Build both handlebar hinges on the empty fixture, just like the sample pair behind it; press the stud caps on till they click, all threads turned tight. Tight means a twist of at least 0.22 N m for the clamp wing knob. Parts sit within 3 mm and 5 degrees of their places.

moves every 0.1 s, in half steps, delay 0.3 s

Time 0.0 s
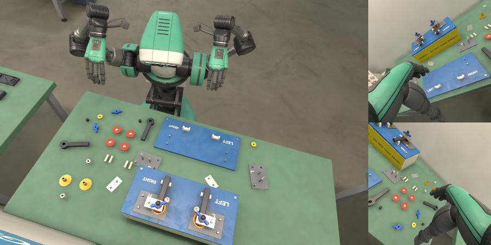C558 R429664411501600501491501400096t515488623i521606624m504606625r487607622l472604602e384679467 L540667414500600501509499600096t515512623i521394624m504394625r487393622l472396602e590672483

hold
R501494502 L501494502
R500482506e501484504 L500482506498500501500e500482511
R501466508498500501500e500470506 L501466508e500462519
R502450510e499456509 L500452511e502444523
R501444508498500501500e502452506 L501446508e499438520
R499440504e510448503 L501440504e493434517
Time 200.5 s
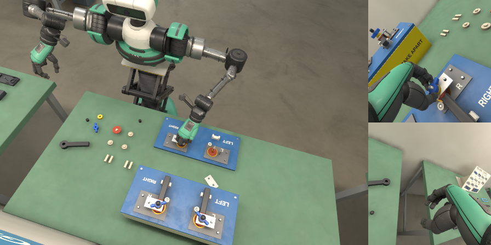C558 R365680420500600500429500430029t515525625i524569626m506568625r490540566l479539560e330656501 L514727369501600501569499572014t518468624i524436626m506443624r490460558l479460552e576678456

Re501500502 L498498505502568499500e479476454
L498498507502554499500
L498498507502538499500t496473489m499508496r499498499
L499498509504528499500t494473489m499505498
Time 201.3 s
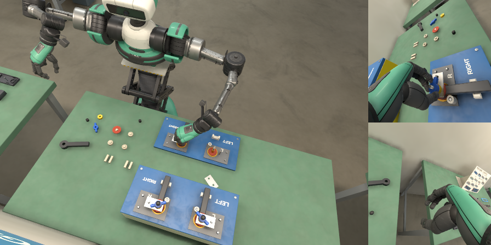C558 R365680420500600500429500430029t515525625i524569626m506568625r490540566l479539560e330656501 L514727368501600500600499508012t521468624i523435626m506447623r490457556l478458551e570673443

Li498520492
hold
hold
L499496504501490497500t492476490i498517494m500503499
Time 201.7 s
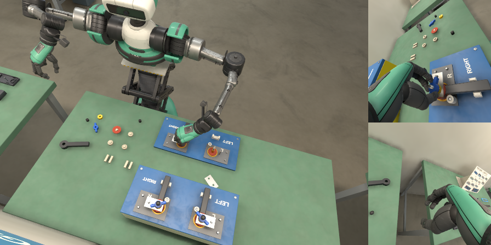C558 R365680420500600500429500430029t515525625i524569626m506568625r490540566l479539560e330656501 L514727368500600499599500510012t519467624i523434626m505446623r490457556l478458551e571673444

L500496506500474500500t491479492i498516495m501501500
L500496506500468500500t491482493i498514496m501500500
L500496506500466500500t491484493i498515495
L499498504500466500500t492485494i498514495
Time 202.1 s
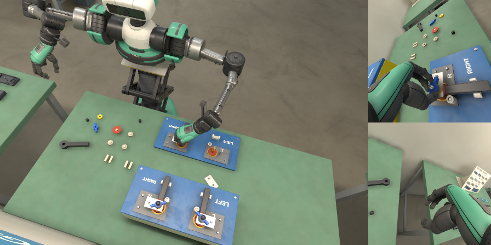C558 R365680420500600500429500430029t515525625i524569626m506568625r490540566l479539560e330656501 L514727368501600500599499516012t518467624i524435626m505446623r490457556l478458551e572674446

L499498504500468500500t494486495i498513496
L499496504502480499500t496487495i497512496
Li497511497
Lt499487496m500503499
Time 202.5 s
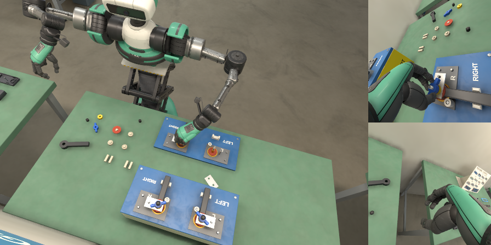C558 R365680420500600500429500430029t515525625i524569626m506568625r490540566l479539560e330656501 L514727368500600499592500540013t513468623i525436625m506443624r490457556l478458551e575676451

hold
Lt500491497i498508497m500502499
Lt500497499i499503499m500501500
L501496502t500501500i500499500m500499500
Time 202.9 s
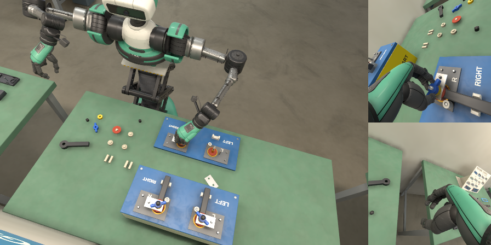C558 R365680420500600500429500430029t515525625i524569626m506568625r490540566l479539560e330656501 L514727369501600500589499545014t511468623i525436626m506442624r490457556l478458551e575677452

L501494502t500501500i500499500
L501492502t500502500i500499500m500498500
L501492502t500502500i500498500m500498500
L501490502t501506500i500495500m500493500r500501501l500501501
L501486502t502511501i499490500m501484500r500501502
L494480500500498500500t503516501i499487500m501480500r500502506l501502505
